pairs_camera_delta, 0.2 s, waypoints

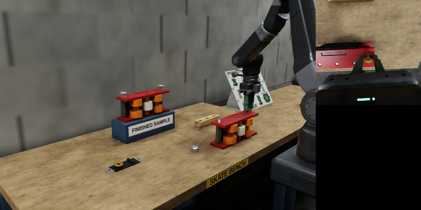R 422 10 1373, 1 96 26, 71 -19 67, 31. Base. Camera 504, -1 -96 -26

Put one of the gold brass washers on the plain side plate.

position x=+0 y=+7 z=+2 rotation rx=+0.1 ry=+0.0 rz=+0.0 grip=-31 | base forward=+0 left=+0 turn_left=+0.0
